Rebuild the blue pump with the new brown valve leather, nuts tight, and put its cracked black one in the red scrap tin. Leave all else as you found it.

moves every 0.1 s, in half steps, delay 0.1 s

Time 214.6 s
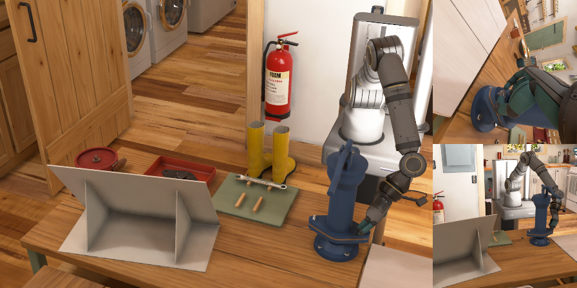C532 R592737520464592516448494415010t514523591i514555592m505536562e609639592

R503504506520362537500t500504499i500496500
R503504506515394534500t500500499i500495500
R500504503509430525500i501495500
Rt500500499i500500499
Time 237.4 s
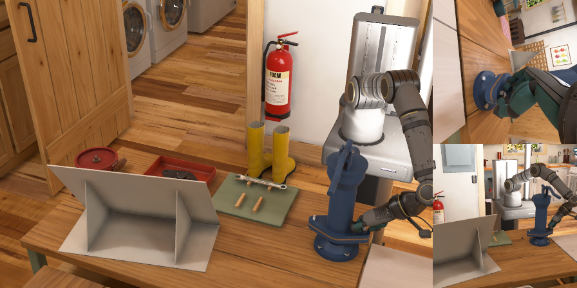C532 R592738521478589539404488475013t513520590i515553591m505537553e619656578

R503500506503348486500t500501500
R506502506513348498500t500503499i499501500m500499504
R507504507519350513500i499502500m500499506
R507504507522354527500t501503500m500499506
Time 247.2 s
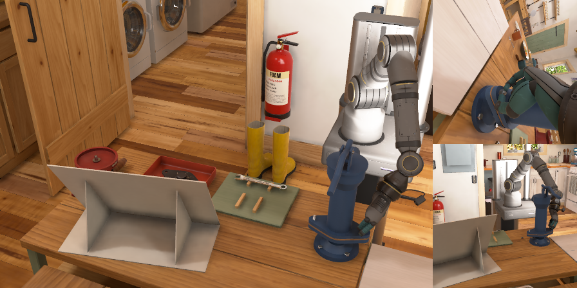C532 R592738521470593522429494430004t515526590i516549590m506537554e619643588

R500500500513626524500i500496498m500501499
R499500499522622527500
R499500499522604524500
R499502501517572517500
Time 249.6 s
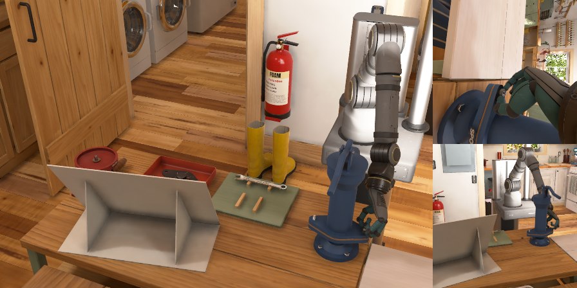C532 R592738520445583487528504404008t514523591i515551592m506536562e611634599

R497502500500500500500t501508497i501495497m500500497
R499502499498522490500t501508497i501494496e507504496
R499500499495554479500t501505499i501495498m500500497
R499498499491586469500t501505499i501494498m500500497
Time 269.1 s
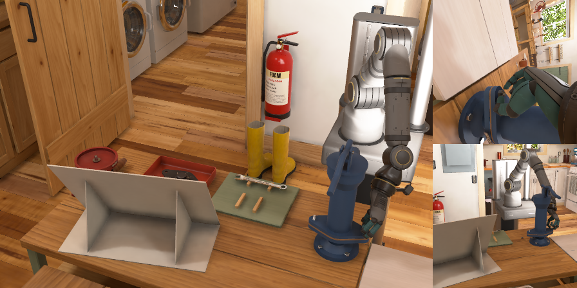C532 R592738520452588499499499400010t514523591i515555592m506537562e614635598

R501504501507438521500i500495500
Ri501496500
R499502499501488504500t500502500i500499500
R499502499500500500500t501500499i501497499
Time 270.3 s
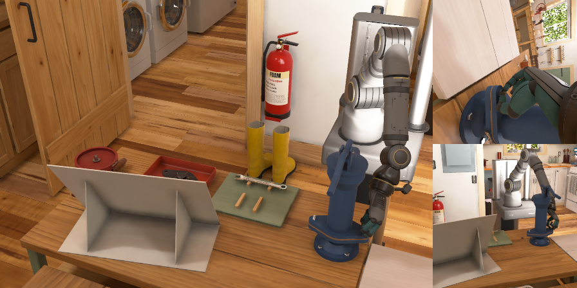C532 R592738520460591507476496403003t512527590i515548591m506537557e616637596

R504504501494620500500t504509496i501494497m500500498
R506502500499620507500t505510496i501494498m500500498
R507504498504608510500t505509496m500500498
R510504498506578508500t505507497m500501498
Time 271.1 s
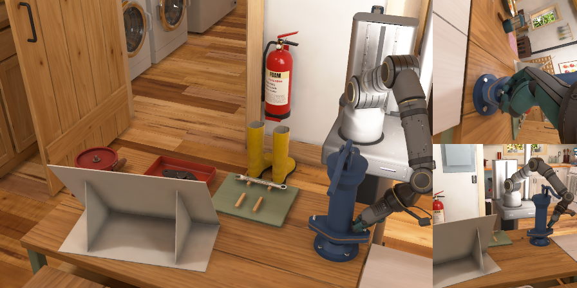C532 R591738522477591535407491464000t510531589i516544590m506538553e620651581

R508500494500504500500t505492502i499510501
Rt506492502i499505501
Rt505495500
Rt503498500
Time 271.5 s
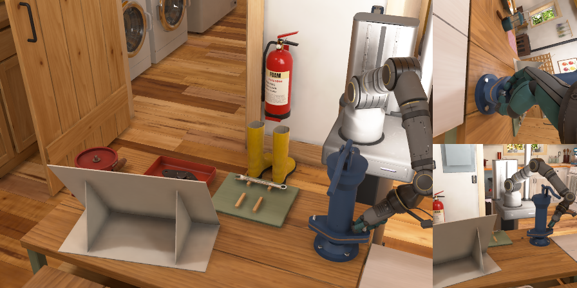C532 R592738521478591535406490466009t514524591i515555592m505537562e620652580

hold
Rt500501500i500500499
hold
R499500501499488499500
R499500501497452492500t500501501
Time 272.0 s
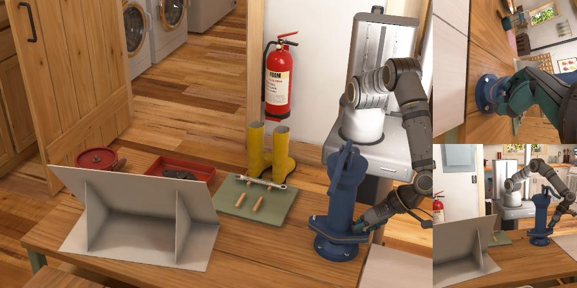C532 R593738521478591535406490466010t516523590i515555591m505537562e620652581

R500500503496416487500t499501501
R500500503498390487500
R501500504503376491500t499504500i500496500
R500502503507372498500t500504500
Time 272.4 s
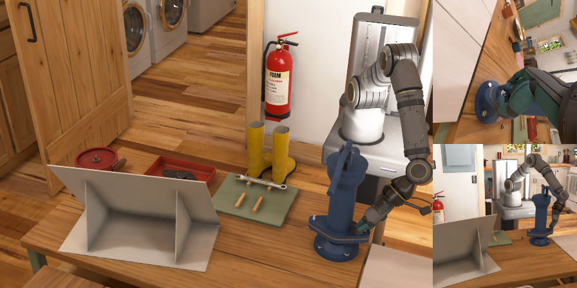C532 R592738521469593521433494426009t515524591i515555591m505537562e618641589

R501502501510382504500t500501499i501495500
R500504503510408507500t500499499i501495500
R500504503510440507500t500501498i500499499
Rt500505498i500497498m500500498
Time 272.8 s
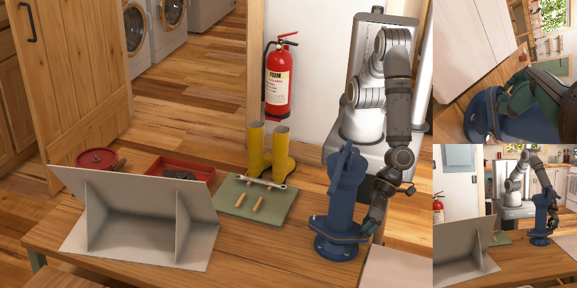C532 R592738520459591506477496403006t515525590i515550592m505537562e616637595

R499502501503488500500t501509496i501493495m501500497
R497500500499500499500t501509497
R497500500496516496500t500507498i501493497m500500497
R497500500493548493500t500504499i501495498m500500497
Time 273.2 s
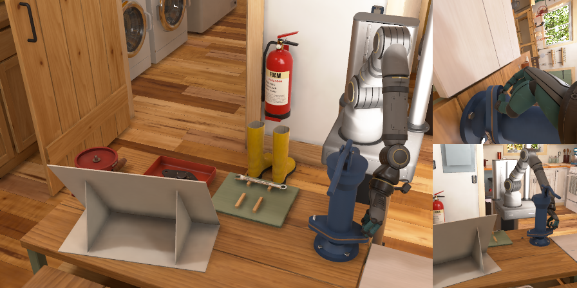C532 R592738521458591504485498401004t515527589i515550591m506537559e615636596

R497500500491578492500
R497502500491602492500t501505498i501494498m500500497
R499502501493612496500t501508497
R503502503497616500500t502509496i501495498m500500498
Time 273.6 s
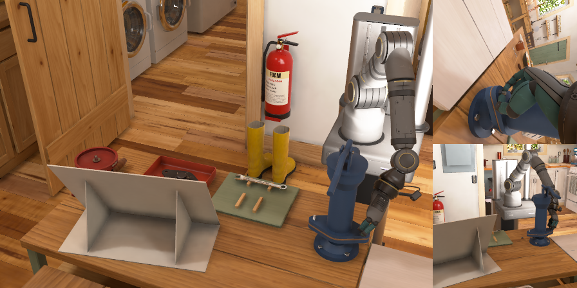C532 R592738521467593517443494418004t514526590i516548590m505537556e617640592

R503502503502616507500t502511495i501495497m500500498
R504502501507616515500i501494497
R503502500512614522500m500501498
R500502497519614527500
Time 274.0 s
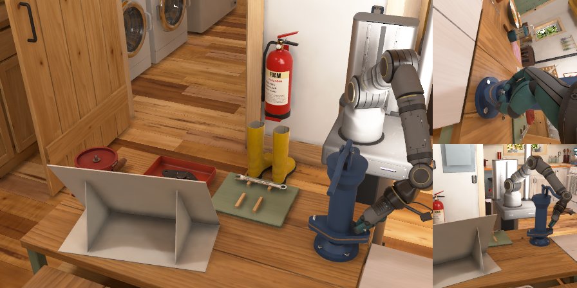C532 R592738522476591533409491458003t512527590i516548590m505537554e619647584

R500502497522600524500
R500504497516572515500
R500504497510542507500t504506497i500497499
R500502497t501501500i500499500
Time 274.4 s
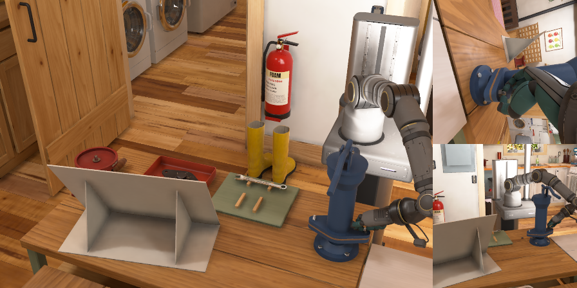C532 R592738522487585550402482505003t510527590i516547590m505538553e619668572

R500502497503508503500t501498500i500501500
R500500497503506503500t501497500i500502500
R499500499500494500500t501497500i500502500
R500500500491470494500t500497500i499503500e516442521
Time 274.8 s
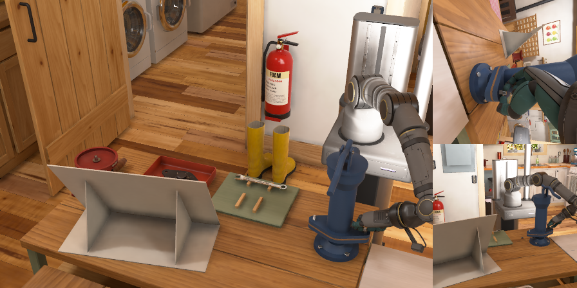C532 R593738522489585552402481510006t510526590i516549590m505538553e619673570

R500498503486442489500
R500498503483424483500i500502500
R497498503484424482500t501498501m500500501
R499498504490446485500t502500501i500502501m500499504
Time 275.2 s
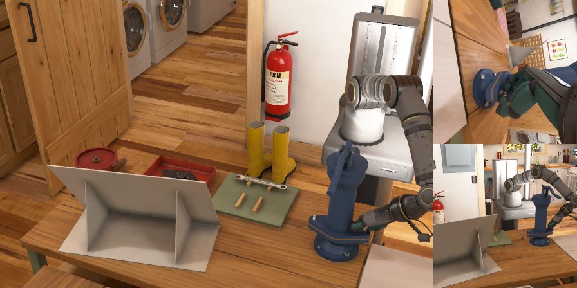C532 R592738522480588543402486484009t510523590i515552590m505538553e621662575

R500498503t503500500m500500505
Rt503501500i499502501m500500505
R500500500499496499500m500500505
Rm500499504
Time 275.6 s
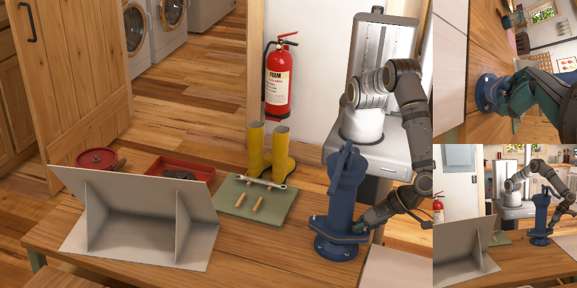C532 R593738522478591536406490467010t513524591i515554591m505537559e620652580

Ri500501500
Rt501500500
R497496500500498500500m500500501
R500490500499496499500
R507480501499488499500t501498500i500501500
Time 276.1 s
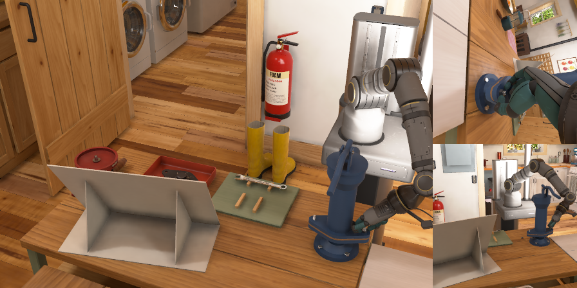C532 R593738522478591535406490466009t514524590i515555591m505536562e620652581

R518468507496472499500t500498500
R534456517490450502500t500499500i500501500
R550448538483428509500
R564448554476410513500
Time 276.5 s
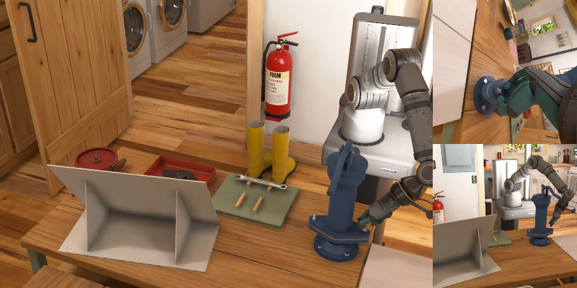C532 R596732523471592526415488448011t515523590i515556591m505536562e621643588

R576456566470398513500
R580476558465396505500
R577506536460404489500
R565538511461416474500
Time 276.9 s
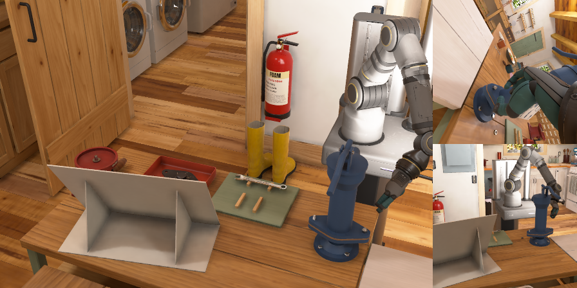C532 R606726530460592495448473419011t515523590i515556591m505536562e622633603

R541564490466430458500
R517582480472442448500
R490584487481446445500
R469576509487442451500
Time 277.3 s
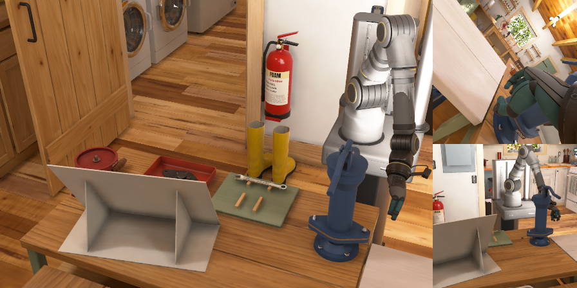C532 R613735527485593467474464411011t515523590i515556591m505536562e619631606

R451562530490436459500
R436540563495424473500
R422522591498414490500
R411504614503412506500
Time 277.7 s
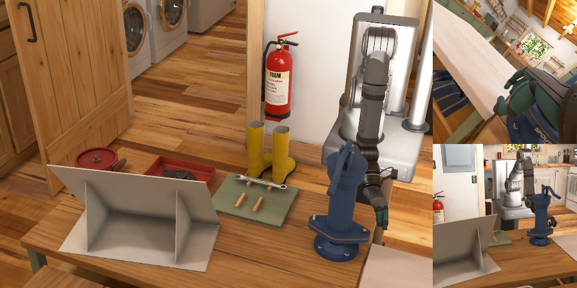C532 R605744533517592464503463407011t515523590i515556591m505536562e603637597

R403494626507414518500
R390494619517426525500
R380502603526442531500e476494522
R368518570536468529500
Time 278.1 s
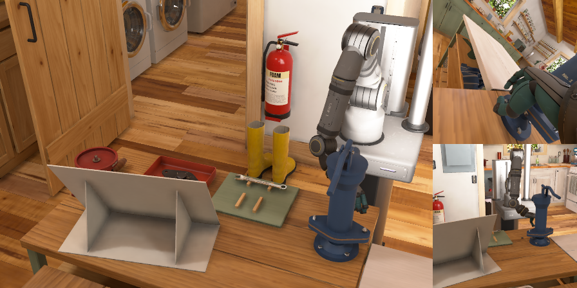C532 R593743549520595474540468414011t515523590i515556591m505536562e595636601

R365536536541494526500
R374548503541516521500
R391550483538530515500
R422540480528528511500
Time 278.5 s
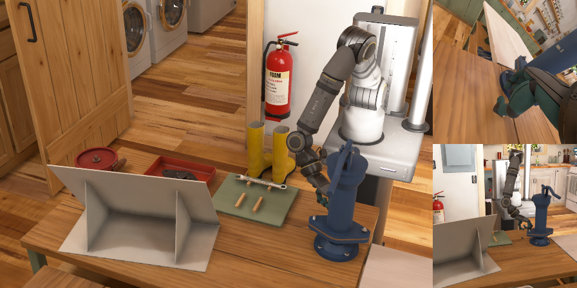C532 R573748555508600495547491412011t515523590i515556591m505536562e592638600

R452526484
R476512490507510504500
hold
hold
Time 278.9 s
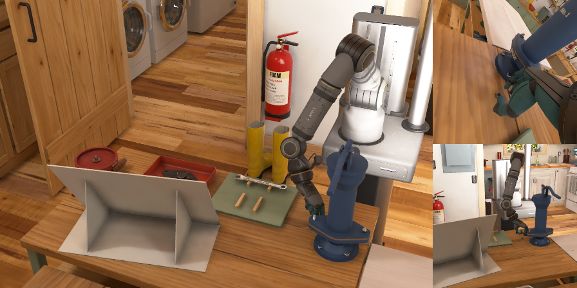C532 R565753553505600504538502407011t515523590i515556591m505536562e591642595

hold
R499500499
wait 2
R500506500500494500500
R501516499500486500500
R501524499500484500500
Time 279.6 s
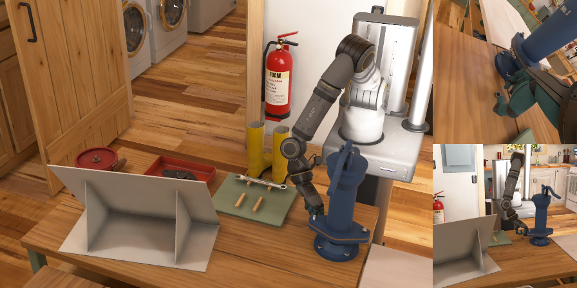C532 R565753553504600504538502408011t515523590i515556591m505536562e591642595

R501526499500486500500
R501524499500490500500
R500520500
R500514500
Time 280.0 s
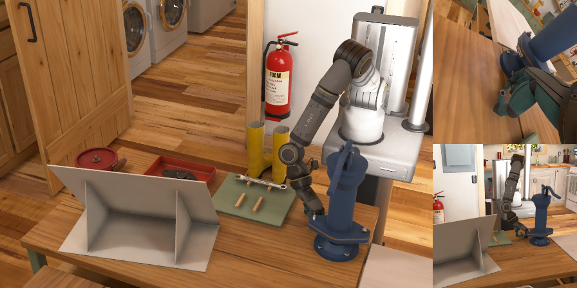C532 R566757553504600504545502411011t515523590i515556591m505536562e589646592

hold
hold
Rt500502500i500499501
Rt500505500i500496501
hold
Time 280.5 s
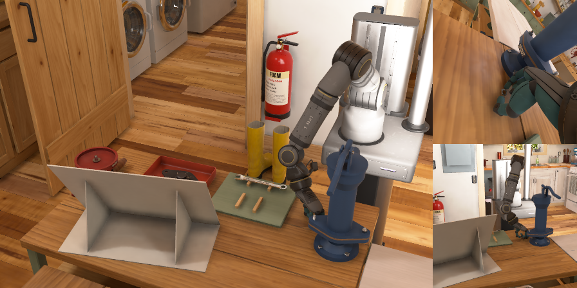C532 R566758552504600504546502411010t515523590i515556591m505536562e588646591

Ri500496501
Ri500496501
Rt500501500i500496501
Rt500498500i500500501
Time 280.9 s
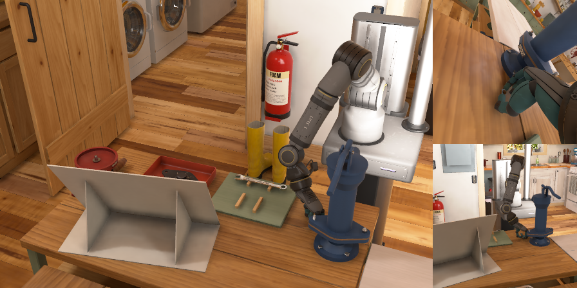C532 R566758552504600504546502411004t515527590i515551591m505536562e589646591

R499504501t500499499i500499499
Rt501502498i501497498m500500498
Rt501504498i501495498m500500497
hold
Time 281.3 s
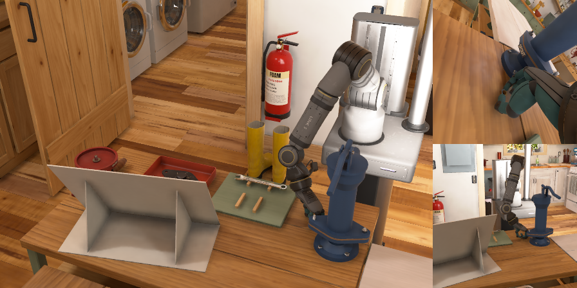C532 R566758552504600504546502411004t515527589i515550590m505536561e588646591

Rt500505499i500495499m500500497
Rm500500497
Ri501495499
Rt500506498m500500497
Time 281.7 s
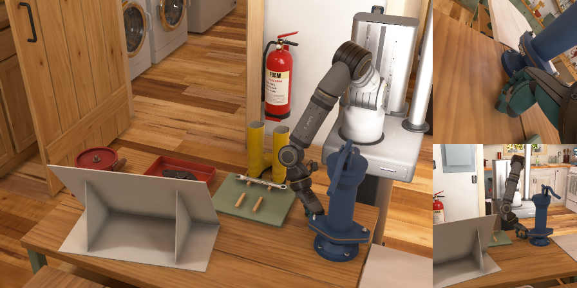C532 R566758552504600504546502411003t515527590i515549591m506536557e588646591

hold
Ri501494498m500500498
hold
R499500501m500501498
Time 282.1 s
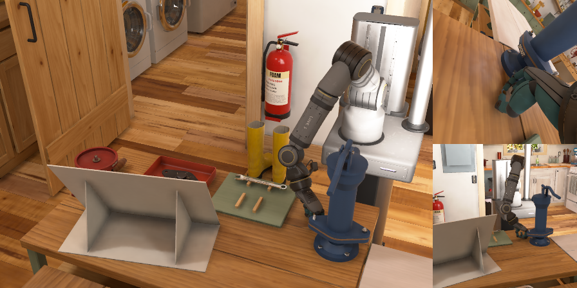C532 R565758552504600504546502411003t515528590i516549591m506536555e588646591

R499494501
R492482506501504499500
R482468510504508496500
R465444508506524491500
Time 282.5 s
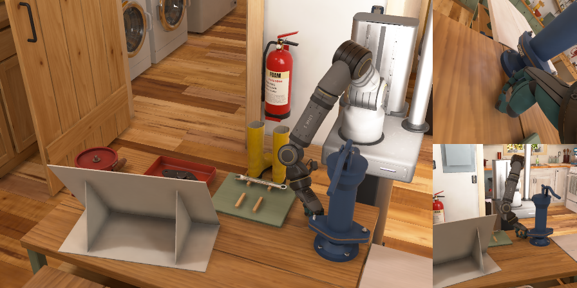C532 R565757553504600504545502411003t514528590i516549592m506537553e589646592

R450422499508544489500
R449408472506566489500
R457400441503582494500
R479410413499588501500
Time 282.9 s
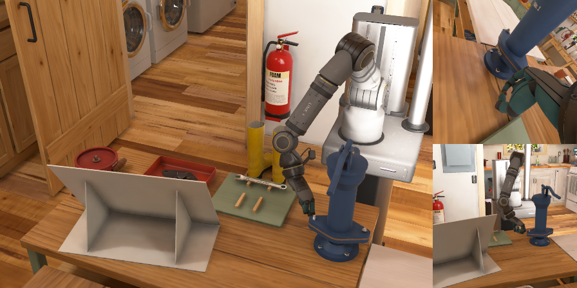C532 R559746552510599506524504403003t514528590i516549592m506537553e591641596

R503428400497586506500
R520454411496572504500
R527476435496554501500
R524490462497534500500
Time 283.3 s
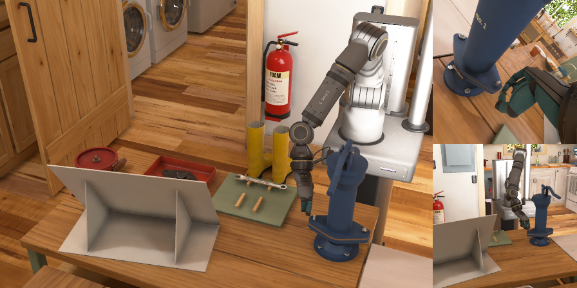C532 R559735538510599501481503402003t514528590i516549592m506537553e600636600

R515498481
hold
hold
hold
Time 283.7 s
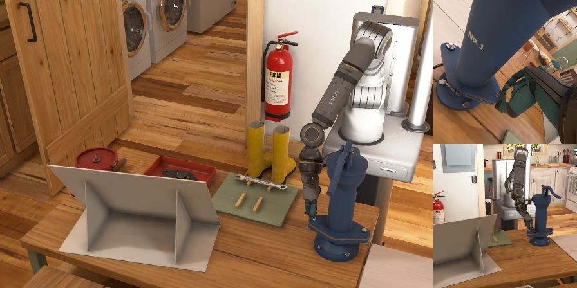C532 R561735534511599499471502404003t514528590i516549592m506537553e603635600

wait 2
R500502497
R501504499t501507498i501493496
R501510499
R501514499i501492495
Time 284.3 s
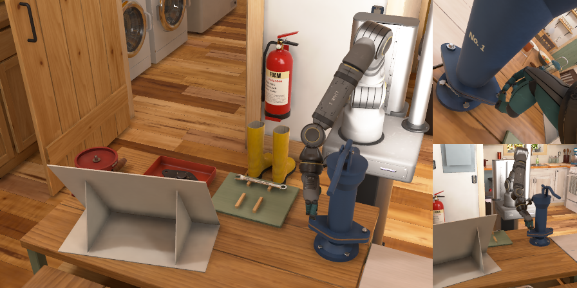C532 R562735534510599499471502404003t515528590i515549592m506537553e603635600

R500516500t501507497
R500514500499504499500i502492496
R499512501497518494500
R499506501494536489500
